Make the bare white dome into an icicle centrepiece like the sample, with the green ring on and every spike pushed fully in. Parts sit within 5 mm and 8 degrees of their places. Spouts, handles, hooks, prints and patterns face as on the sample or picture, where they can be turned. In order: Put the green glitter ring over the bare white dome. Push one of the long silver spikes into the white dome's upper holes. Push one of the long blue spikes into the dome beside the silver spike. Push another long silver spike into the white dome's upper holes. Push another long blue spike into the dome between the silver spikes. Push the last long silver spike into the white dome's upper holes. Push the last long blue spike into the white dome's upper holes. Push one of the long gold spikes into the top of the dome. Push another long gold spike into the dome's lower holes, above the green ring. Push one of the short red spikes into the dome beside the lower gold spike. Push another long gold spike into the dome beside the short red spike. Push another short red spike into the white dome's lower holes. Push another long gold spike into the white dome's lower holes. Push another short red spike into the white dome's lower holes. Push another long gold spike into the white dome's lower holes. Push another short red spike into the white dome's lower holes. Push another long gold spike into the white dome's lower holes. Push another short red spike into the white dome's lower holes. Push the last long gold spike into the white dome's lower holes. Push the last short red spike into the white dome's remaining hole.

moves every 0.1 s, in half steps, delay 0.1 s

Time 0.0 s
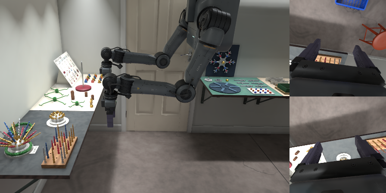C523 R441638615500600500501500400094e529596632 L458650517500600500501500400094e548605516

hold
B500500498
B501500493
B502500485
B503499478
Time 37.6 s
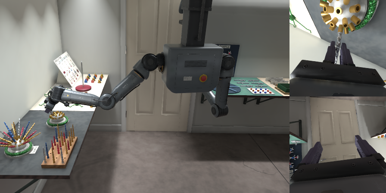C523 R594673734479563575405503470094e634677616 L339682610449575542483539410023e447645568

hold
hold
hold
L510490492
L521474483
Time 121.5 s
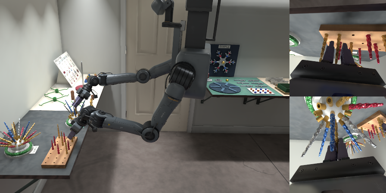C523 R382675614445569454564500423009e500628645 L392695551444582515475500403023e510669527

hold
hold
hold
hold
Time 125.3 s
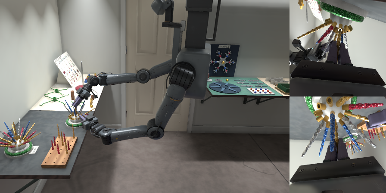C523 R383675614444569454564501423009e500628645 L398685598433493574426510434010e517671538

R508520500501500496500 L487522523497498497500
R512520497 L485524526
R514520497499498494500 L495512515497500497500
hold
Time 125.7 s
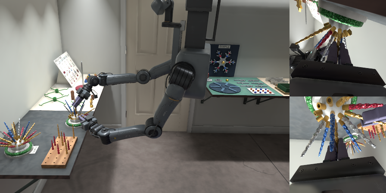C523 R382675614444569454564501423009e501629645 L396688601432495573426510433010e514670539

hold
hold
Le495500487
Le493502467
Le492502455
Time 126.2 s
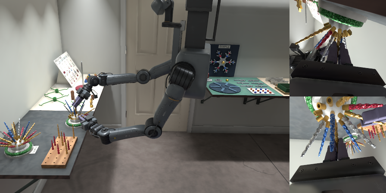C523 R382675614444569454564501423009e501629645 L396688601432495573426510433010e514671535

Le489500451
Le487498452
Le484494454
Le480492457
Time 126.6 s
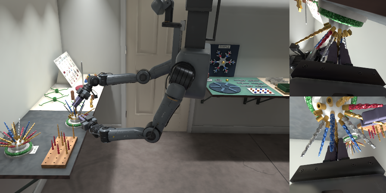C523 R382675614444569454564501423009e501629645 L396688601432495573426510433010e512670524

Le478490458
Le475486461
Le473484463
Le470482466
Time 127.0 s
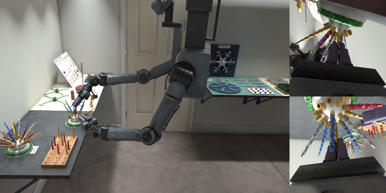C523 R382675614444569454564501423009e501629645 L396688601432495573426510433010e508668515

Le469480470
L502508510e468478474
Le466476477
Le465474479
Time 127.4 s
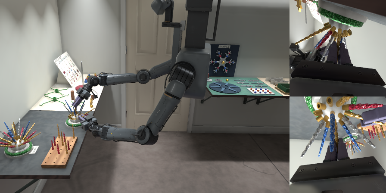C523 R382675614444569454564501423009e501629645 L396688601432495573427510433010e502663508

Le464474484
Le465472489
R512520497 L502506508e466472493
R510514498 L501504506e476482495
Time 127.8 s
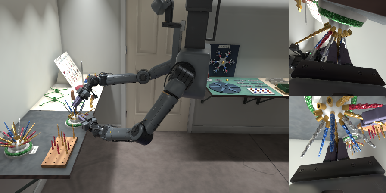C523 R382675614444569454564501423009e501628645 L396688601432495573427510433010e495658504

R506508499499500496500 L501500504500500500500e489494498
R506506499 L503498503500496500500
L506498507500490502500
L510498510498480502500
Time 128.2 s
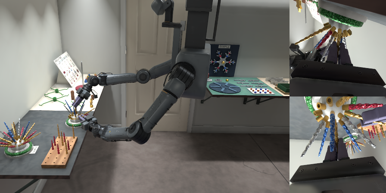C523 R382675614444569454564501423009e500628645 L396687601431495572428510431010e495658504

L514498515499474504500
R504506499 L517498519499468504500
L515498519497466505500
L513498520498466502500
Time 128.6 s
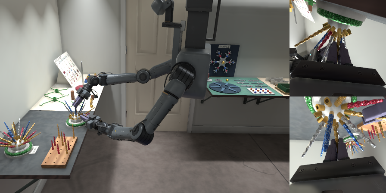C523 R383675614445570454564500423009e500627645 L399687604417495556444507418010e501664511

L511498520498466502500
L509498521498464502500
L507498521500464500500e512508590
L505498521500464500500e507498597
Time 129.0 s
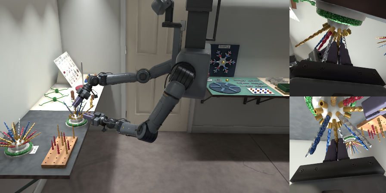C523 R383675614445570454564500423009e500627645 L402688607406494533466506406010e506667527

L505498521500464500500e512494608
L503498522500464500500
L503498522498468500500
L502498516498474500500
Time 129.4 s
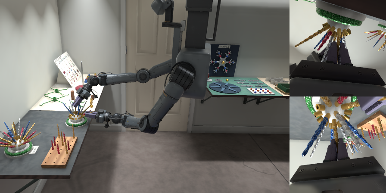C523 R383675614445569454564501423009e500627645 L403688612401494508491506401010e509665550

L500498510500484500500
R505510497 L496502501504498499500
R507516496 L494504493508508498500
R509516494499500496500 L494504491506508499500
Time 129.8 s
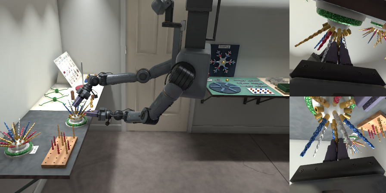C523 R383675614444569454564501423009e500628645 L403687614400495501499508400010e509663555

L494504493502504500513
R505512497 L497502497
R503508495 L499498496500500500500
R503506495500500498500 L500498498
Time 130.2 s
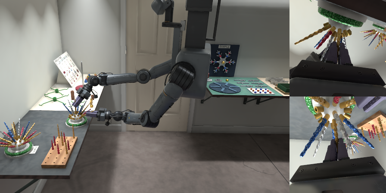C523 R383675614445569454564500423009e500627645 L403687613400495504495510401013e509664552

hold
hold
hold
hold
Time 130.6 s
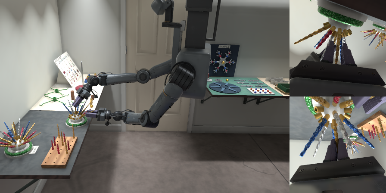C523 R383675614445570454564501423009e500628645 L403687613400495504495510401023e509664553

hold
L520504498500502498500
L538508494497504495500
L558512483496508491500
L568510473493512489500e526532406
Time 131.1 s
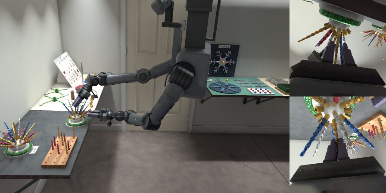C523 R382675614445570454564501423009e500628645 L410688612400499507492509401023e513668545

L560502450493520487500
L542492431493526487500
L517482412491528488500
L497476404491528488500
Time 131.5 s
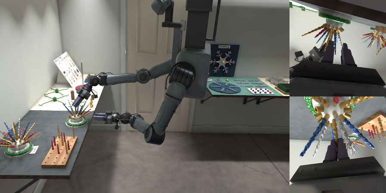C523 R383675614444570455564501423009e500628645 L419687598403510524476504403023e515671513

L480470402493526487500e474440340
L472468404493524485500e469422353
L463466406490520484500
L459468407490516482500
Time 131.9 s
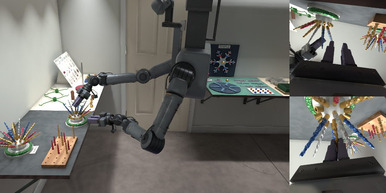C523 R383675614445570455564501423009e500628645 L413680578411522540460502409023e509655481

L453470408489514480500
L451474409488512476500
L449478409486508474500
L447484407483506471500e469422464
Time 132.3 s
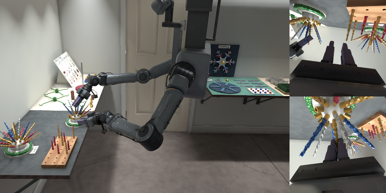C523 R383675614444570455564501423009e500628645 L402674558419540544453501412023e504636465

L445490412482502467500e462438484
L444498414482500465500e456458506
L447510428482500465500e450476523
L451518437480498466500
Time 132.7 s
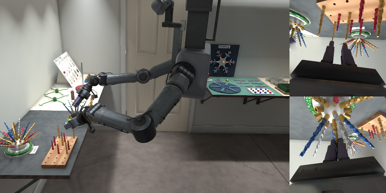C523 R383675614444570455564501423009e500628645 L389673540432563537452501412023e495626465

L453530447480498466500
L454542457480498466500
L457556473480500467500
L460562486483502469500
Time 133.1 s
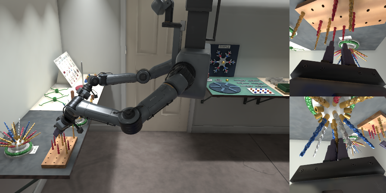C523 R382675614445570455564501423009e500628645 L378682531450583526453500412023e480624480

L467564497486504474500
L472558504490504484500
L482546504494502491500
L490530502
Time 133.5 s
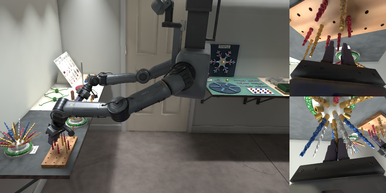C523 R382675614445570454564501423009e500628645 L372693532463590521450500413023e469621499

L496516499
hold
hold
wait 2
L500502498
